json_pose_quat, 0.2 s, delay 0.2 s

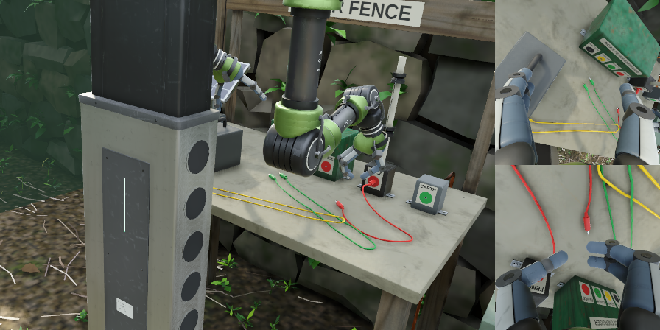R 463 -245 88, 1 20 -98, -65 75 15, 25, tips 0 -22 130, 12 20 131, -12 21 130. L 457 156 232, 52 -13 -84, 31 -89 33, 126, tips 0 75 145, 12 -74 147, -12 -74 147. Base. Camera -755 -597 552, 81 47 -35, 53 -84 9
{"right": {"position": [0.463, -0.245, 0.088], "rotation": [0.042, -0.341, 0.934, 0.094], "gripper": 0.025, "thumb": [0.000, -0.022, 0.130], "index": [0.012, 0.020, 0.131], "middle": [-0.012, 0.021, 0.130]}, "left": {"position": [0.457, 0.156, 0.232], "rotation": [0.124, 0.939, 0.199, 0.250], "gripper": 0.126, "thumb": [0.000, 0.075, 0.145], "index": [0.012, -0.074, 0.147], "middle": [-0.012, -0.074, 0.147]}, "base": [0.000, 0.000, 0.000]}

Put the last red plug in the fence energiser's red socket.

{"right": {"position": [0.437, -0.233, 0.067], "rotation": [0.041, -0.425, 0.904, 0.026], "thumb": [0.000, -0.021, 0.130]}}
